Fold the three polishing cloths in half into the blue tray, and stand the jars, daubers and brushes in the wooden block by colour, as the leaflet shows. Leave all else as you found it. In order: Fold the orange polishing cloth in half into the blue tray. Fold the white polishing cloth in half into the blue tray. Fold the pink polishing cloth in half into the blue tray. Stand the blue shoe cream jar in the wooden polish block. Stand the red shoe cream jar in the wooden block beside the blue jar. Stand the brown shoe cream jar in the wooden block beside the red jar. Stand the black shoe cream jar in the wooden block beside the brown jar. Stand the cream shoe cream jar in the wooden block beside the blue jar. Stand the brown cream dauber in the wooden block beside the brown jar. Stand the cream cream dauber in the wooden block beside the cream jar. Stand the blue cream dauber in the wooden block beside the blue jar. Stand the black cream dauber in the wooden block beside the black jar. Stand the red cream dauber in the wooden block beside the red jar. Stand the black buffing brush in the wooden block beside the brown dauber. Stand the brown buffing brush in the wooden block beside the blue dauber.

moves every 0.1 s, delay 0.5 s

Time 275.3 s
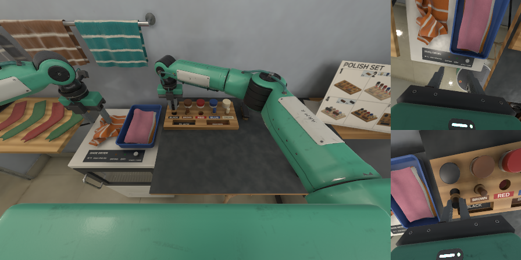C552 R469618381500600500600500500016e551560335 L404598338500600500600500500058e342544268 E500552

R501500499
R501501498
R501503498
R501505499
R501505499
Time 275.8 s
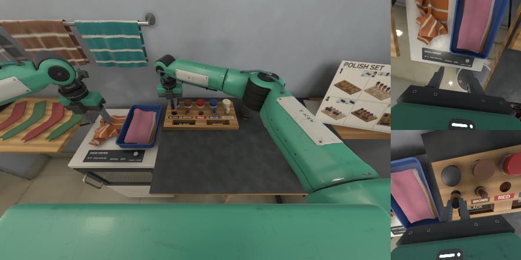C552 R469618382500600500600500500016e550560335 L404598338500600500600500500058e342544268 E500552

R501505498
R501505498
R501505499
R501505499
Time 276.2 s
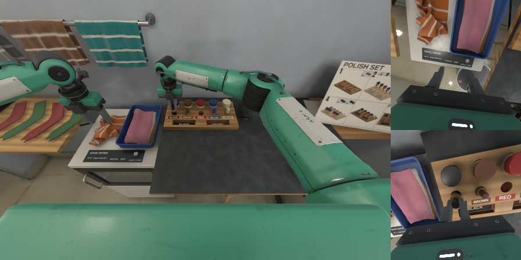C552 R469619382500600500600500500016e550561335 L404598338500600500600500500058e342544268 E500552

R501505499
R501505499
R501504499
R501502499
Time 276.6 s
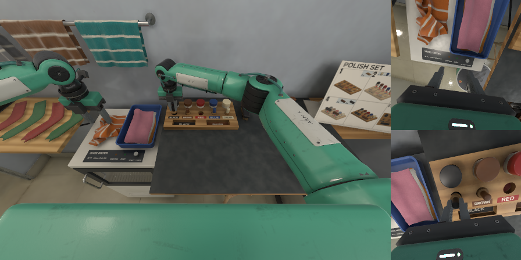C552 R469622382500600500600500500016e550562335 L404598338500600500600500500058e342544268 E500552

hold
hold
R501501499500500500520
hold
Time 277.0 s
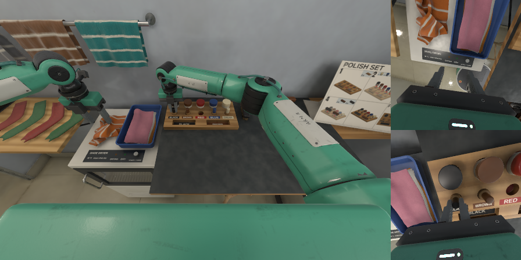C552 R469624382500600500600500500016e549564335 L404598338500600500600500500058e342544268 E500552

hold
hold
hold
hold
hold
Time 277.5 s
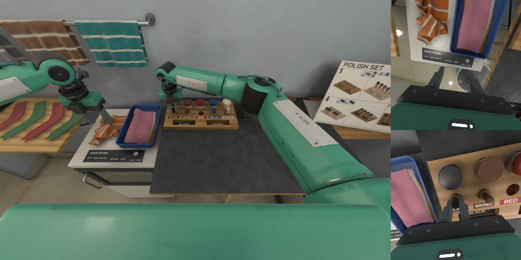C552 R469624382500600500600500500022e549564335 L404598338500600500600500500058e342544269 E500552

hold
hold
R502499498
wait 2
R501499499
hold
R501498499
